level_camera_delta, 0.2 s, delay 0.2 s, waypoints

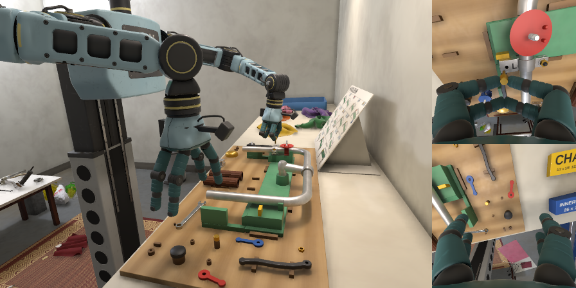R -58 200 437, -1 100 0, -54 0 -84, 112, tips 19 -66 131, 19 66 131, -19 66 131, -19 -66 131. L 191 275 1001, -12 99 5, -46 -1 -89, 6, tips 19 11 109, 19 -11 108, -19 -5 107, -19 6 107. Base. Camera 364, -2 26 96, 100 6 0

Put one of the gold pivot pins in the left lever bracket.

R499499500500500500500t500500500i500500500m500500500r500500500 L499501491501482501494t500494496i500509493m500507495r500493495 B500500500
